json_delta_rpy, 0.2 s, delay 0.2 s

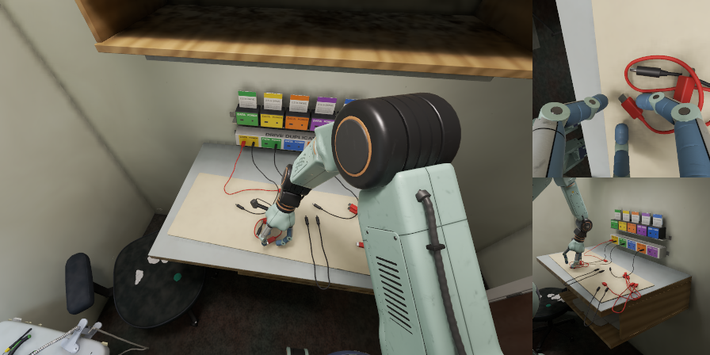R 363 251 859, -29 24 -93, 71 -59 -37, 40, tips 0 -27 147, 24 15 147, -24 15 147. Base. Head 8 50. Camera 46 221 1555, 64 9 -77, 14 -99 0

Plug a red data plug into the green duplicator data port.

{"arm": {"position": {"x": 4.1, "y": -5.3, "z": 1.7}, "rotation": {"roll": 2.2, "pitch": 2.1, "yaw": -2.1}, "grip": 0.20, "thumb": {"thumb_x": 0.0, "thumb_y": 4.4, "thumb_z": 0.0}, "index": {"index_x": -3.4, "index_y": -2.0, "index_z": 0.0}, "middle": {"middle_x": 2.9, "middle_y": -1.9, "middle_z": 0.0}}}
